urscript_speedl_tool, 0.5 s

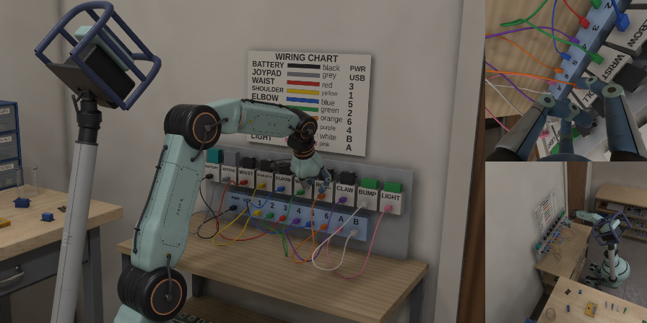R 209 455 1654, 22 85 47, 48 -52 71, 38, tips 0 28 102, 23 13 147, -23 13 147. Base. Camera 652, 0 22 98, 100 -1 0

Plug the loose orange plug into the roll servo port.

speedl(in_tool([0.123, -0.102, -0.118, 0.06, 0.17, -0.38]), a=5)
rq_move(187)
set_thumb([0.000, 0.000, 0.000])
set_index([0.000, 0.000, 0.000])
set_middle([0.000, 0.000, 0.000])
set_base([0.000, 0.000, 0.000])
